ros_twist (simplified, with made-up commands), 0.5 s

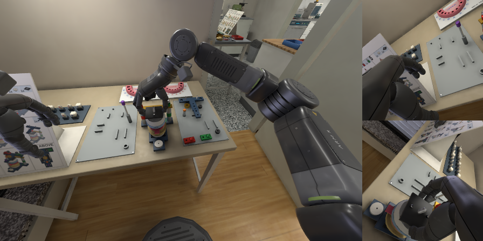R 503 4 959, 0 0 -100, 2 100 0, 55, tips 15 11 124, 24 82 125, 7 81 125, -10 43 56, -22 42 51. L 394 248 1013, 1 0 -100, -99 -17 -1, 74, tips 15 -2 124, 24 -91 126, 7 -92 125, -10 -40 66, -21 -39 59. Base. Camera 172 -16 1247, 67 -16 -72, -20 -98 4

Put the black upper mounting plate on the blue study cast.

right_twist: {linear: {x: 0.000, y: -0.002, z: -0.002}, angular: {x: 0.00, y: 0.00, z: 0.00}}
right_gripper: {position: 0.040}
right_thumb: {thumb_x: 0.000, thumb_y: 0.000, thumb_z: 0.000}
right_index: {index_x: 0.000, index_y: 0.000, index_z: 0.000}
right_middle: {middle_x: 0.000, middle_y: 0.000, middle_z: 0.000}
right_ring: {ring_x: 0.000, ring_y: 0.000, ring_z: 0.000}
right_little: {little_x: 0.000, little_y: 0.000, little_z: 0.000}
left_twist: {linear: {x: 0.000, y: 0.000, z: 0.000}, angular: {x: 0.00, y: 0.00, z: 0.00}}
left_gripper: {position: 0.075}
left_thumb: {thumb_x: 0.000, thumb_y: 0.000, thumb_z: 0.000}
left_index: {index_x: 0.000, index_y: 0.000, index_z: 0.000}
left_middle: {middle_x: 0.000, middle_y: 0.000, middle_z: 0.000}
left_ring: {ring_x: 0.000, ring_y: 0.000, ring_z: 0.000}
left_little: {little_x: 0.000, little_y: 0.000, little_z: 0.000}
cmd_vel: {linear: {x: 0.000, y: 0.000}, angular: {z: 0.000}}
